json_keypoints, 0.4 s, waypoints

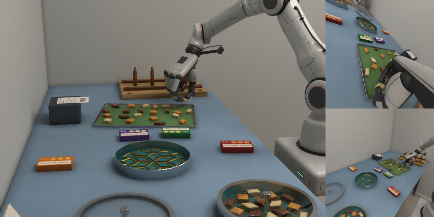R 442 -434 31, -1 0 -100, 81 58 -1, 5, tips 25 46 155, 26 83 157, 9 61 96, -14 58 86, -30 57 78. Base. Camera 777 1225 526, -14 -94 -30, -99 15 0
{"arm": {"points": [443.4, -434.9, 151.3, 431.8, -441.7, 31.4, 452.1, -427.1, 31.2], "thumb": [24.6, 45.8, 154.7], "index": [25.9, 83.5, 157.0], "middle": [9.1, 60.8, 96.4], "ring": [-13.8, 57.6, 85.9], "little": [-29.8, 57.3, 77.9]}, "base": [0.0, 0.0, 0.000]}

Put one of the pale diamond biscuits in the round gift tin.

{"arm": {"points": [470.6, -373.9, 198.8, 460.9, -379.6, 78.9, 476.8, -367.5, 78.7], "thumb": [24.7, 50.8, 152.7], "index": [26.4, 79.9, 155.5], "middle": [9.1, 61.9, 92.8], "ring": [-14.8, 59.4, 82.0], "little": [-29.9, 58.2, 75.3]}, "base": [0.3, -0.2, 0.000]}
